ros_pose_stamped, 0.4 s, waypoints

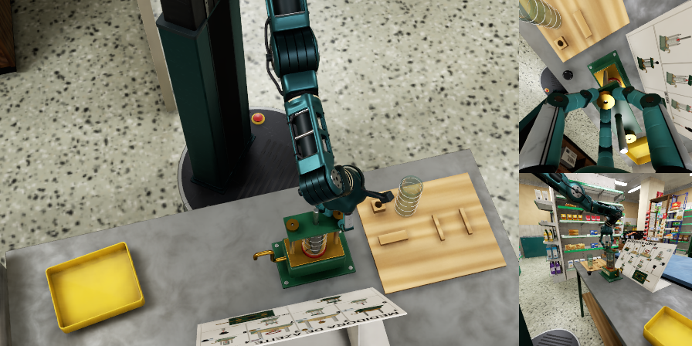R 413 -376 223, 0 0 -100, -33 -94 0, 25, tips 0 -20 152, 18 10 152, -18 10 152. Base. Camera 599 -1050 1668, -23 42 -88, 90 42 -4
pose: {position: {x: 0.4130, y: -0.3759, z: 0.2234}, orientation: {x: -0.986, y: 0.169, z: -0.001, w: 0.001}}
gripper: {position: 0.0248}
thumb: {thumb_x: 0.0000, thumb_y: -0.0204, thumb_z: 0.1516}
index: {index_x: 0.0181, index_y: 0.0105, index_z: 0.1522}
middle: {middle_x: -0.0180, middle_y: 0.0104, middle_z: 0.1517}
base: {forward: 0.0000, left: 0.0000, turn_left: 0.000}

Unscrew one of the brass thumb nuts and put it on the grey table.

pose: {position: {x: 0.4129, y: -0.3762, z: 0.2225}, orientation: {x: -0.912, y: 0.410, z: 0.000, w: 0.001}}
gripper: {position: 0.0300}
thumb: {thumb_x: 0.0000, thumb_y: -0.0224, thumb_z: 0.1516}
index: {index_x: 0.0206, index_y: 0.0117, index_z: 0.1513}
middle: {middle_x: -0.0204, middle_y: 0.0116, middle_z: 0.1508}
